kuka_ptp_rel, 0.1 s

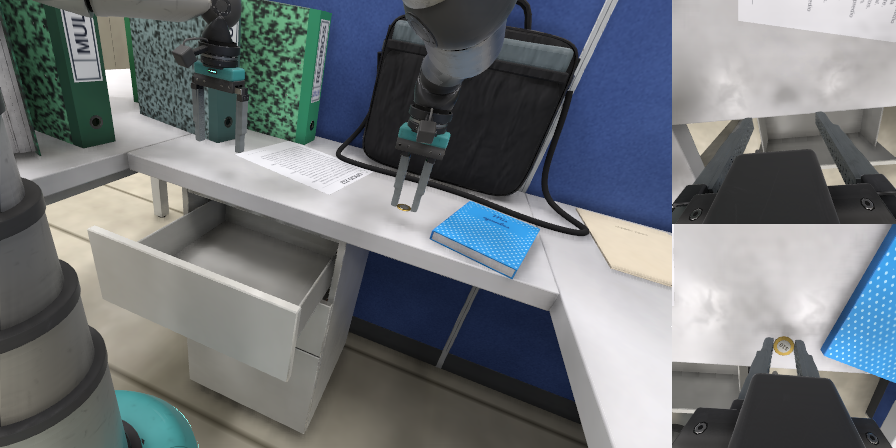R joints 45 39 -51 55 58 -76 9, 463 -338 798, 1 -1 -100, -1 -100 1, 26. L joints 44 15 -58 78 43 -93 49, 422 41 829, 0 0 -100, 0 -100 0, 80. Torso joints 318. Camera -146 -374 1061, 84 22 -49, 34 -93 16

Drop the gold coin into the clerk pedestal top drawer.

R: PTP_REL {A1 -1.05, A2 -0.47, A3 -0.36, A4 4.58, A5 -1.26, A6 -1.38, A7 4.51}
R: GRIP(20.6)
